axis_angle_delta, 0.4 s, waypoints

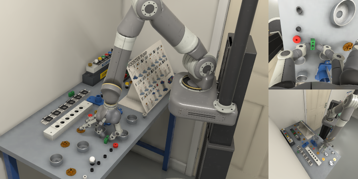R 437 141 902, 8 -2 -100, 98 -20 8, 20, tips 0 -23 176, 30 124 157, 0 20 178, -30 125 157. Base. Camera 139 1292 1903, 13 -84 -53, -98 -19 6

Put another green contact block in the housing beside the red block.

position: 0.0 0.0 -0.9; rotation: 0.68 -0.70 -0.21 0.1; gripper: 2.0; thumb: 0.0 0.0 0.0; index: 0.0 0.0 0.0; middle: 0.0 0.0 0.0; ring: 0.0 0.0 0.0
base: 0.0 0.0 0.0
